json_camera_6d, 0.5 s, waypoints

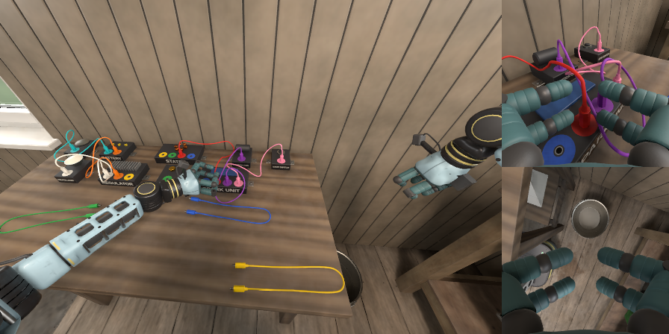R 413 63 492, -5 61 79, 97 -18 19, 22, tips 19 -19 109, 19 19 109, -19 19 109, -19 -19 109. L -113 23 653, 81 -28 51, 57 56 -60, 23, tips 19 19 109, 19 -20 109, -19 -20 109, -19 20 110. Base. Camera 527, 0 -74 -68
{"right": {"position": [0.413, 0.063, 0.492], "rotation": [-0.257, -0.775, 0.577, 0.965, -0.176, 0.194], "gripper": 0.022, "thumb": [0.019, -0.019, 0.109], "index": [0.019, 0.019, 0.109], "middle": [-0.019, 0.019, 0.109], "ring": [-0.019, -0.019, 0.109]}, "left": {"position": [-0.113, 0.023, 0.653], "rotation": [0.119, -0.779, -0.615, 0.573, 0.560, -0.599], "gripper": 0.023, "thumb": [0.019, 0.019, 0.109], "index": [0.019, -0.020, 0.109], "middle": [-0.019, -0.020, 0.109], "ring": [-0.019, 0.020, 0.110]}, "base": [0.000, 0.000, 0.000]}

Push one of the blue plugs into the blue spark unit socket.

{"right": {"position": [0.413, 0.063, 0.492], "rotation": [-0.258, -0.775, 0.578, 0.965, -0.176, 0.194], "gripper": 0.022, "thumb": [0.019, -0.019, 0.109], "index": [0.019, 0.019, 0.109], "middle": [-0.019, 0.019, 0.109], "ring": [-0.019, -0.019, 0.109]}, "left": {"position": [-0.155, 0.018, 0.603], "rotation": [0.320, -0.795, -0.515, 0.546, 0.599, -0.586], "gripper": 0.022, "thumb": [0.019, 0.019, 0.109], "index": [0.019, -0.019, 0.109], "middle": [-0.019, -0.019, 0.109], "ring": [-0.019, 0.019, 0.109]}, "base": [0.000, 0.000, 0.000]}
